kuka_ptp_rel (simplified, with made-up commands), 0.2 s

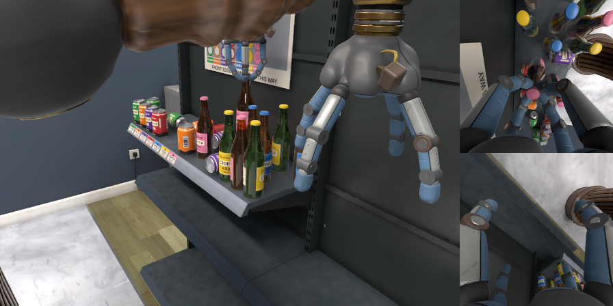R joints 94 91 -78 106 94 -101 -77, 503 -647 298, 0 0 -100, 0 100 0, 195, tips 0 -110 179, 109 0 179, 0 109 179, -109 0 179. L joints 17 103 -94 75 101 -89 111, 785 -2 308, 4 1 -100, -59 -80 -4, 18, tips 0 14 178, 23 -1 178, 0 -24 179, -15 0 178. Torso joints 512. Base. Camera 81 -921 502, 53 76 -38, 82 -57 1

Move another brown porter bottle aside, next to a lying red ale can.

R: PTP_REL {A1 -0.02, A2 0.06, A3 0.05, A4 -0.01, A5 0.06, A6 -0.04, A7 0.02}
L: PTP_REL {A1 -1.37, A2 -2.20, A3 -2.06, A4 -0.01, A5 -1.24, A6 2.42, A7 1.65}
L: GRIP(3.2)
